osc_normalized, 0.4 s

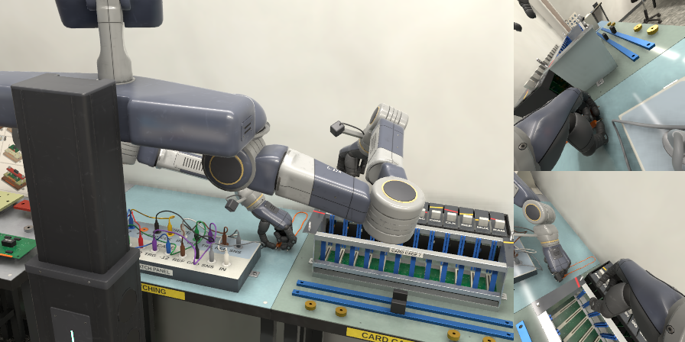R 440 -363 211, -8 16 -98, 88 47 0, 12, tips 15 28 124, 15 66 125, 7 44 74, -10 40 66, -21 39 59. L 437 -204 -3, 0 -11 -99, -2 99 -11, 5, tips 17 -33 106, 18 -62 108, 6 -43 74, -10 -40 66, -21 -39 59. Base. Camera -829 -551 787, 88 28 -39, 31 -95 1

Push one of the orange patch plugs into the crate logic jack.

[0.000, 0.000, 0.000, 0.000, 0.000, 0.000, 0.74, 0.000, 0.000, 0.000, 0.000, 0.000, 0.000, 0.000, 0.000, 0.000, 0.000, 0.000, 0.000, 0.000, 0.000, 0.000, 0.002, 0.003, -0.002, 0.000, 0.000, 0.000, 0.90, 0.000, 0.000, 0.000, 0.003, 0.000, 0.006, 0.000, 0.000, 0.000, 0.000, 0.000, 0.000, 0.000, 0.000, 0.000, 0.000, 0.000, 0.000]
